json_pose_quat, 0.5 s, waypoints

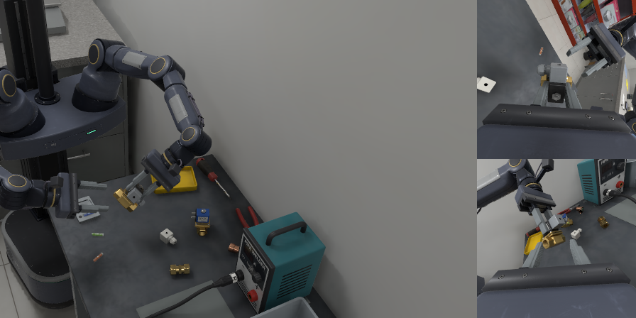R 620 -133 1020, 30 90 -32, 84 -41 -35, 54. L 637 -42 1008, -20 -74 -65, -67 -38 64, 30. Camera 1552 -597 2044, -54 55 -64, 64 76 12
{"right": {"position": [0.620, -0.133, 1.020], "rotation": [0.424, -0.737, -0.342, -0.400], "gripper": 0.054}, "left": {"position": [0.637, -0.042, 1.008], "rotation": [0.416, 0.827, -0.372, 0.066], "gripper": 0.030}}

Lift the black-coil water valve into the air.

{"right": {"position": [0.622, -0.126, 1.035], "rotation": [0.483, -0.827, -0.175, -0.228]}, "left": {"position": [0.632, -0.035, 1.001], "rotation": [0.318, 0.770, -0.541, 0.118], "gripper": 0.000}}
